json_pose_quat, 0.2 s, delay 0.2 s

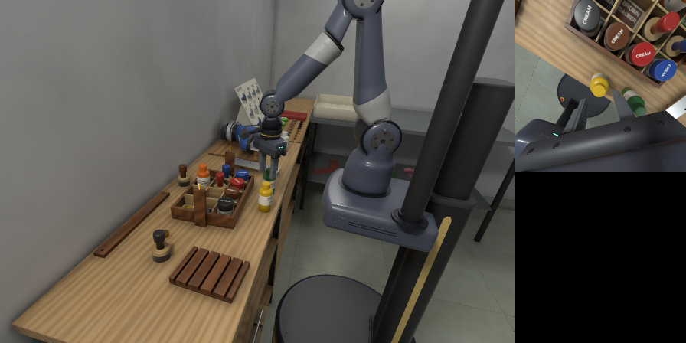R 363 87 146, 0 0 -100, 84 -55 0, 46. Base. Camera 121 884 564, 29 -84 -45, -93 -35 5
{"arm": {"position": [0.363, 0.087, 0.146], "rotation": [0.001, 0.880, 0.475, -0.001], "gripper": 0.046}, "base": [0.000, 0.000, 0.000]}

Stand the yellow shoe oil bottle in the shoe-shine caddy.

{"arm": {"position": [0.361, 0.089, 0.142], "rotation": [-0.001, 0.880, 0.475, -0.003]}}
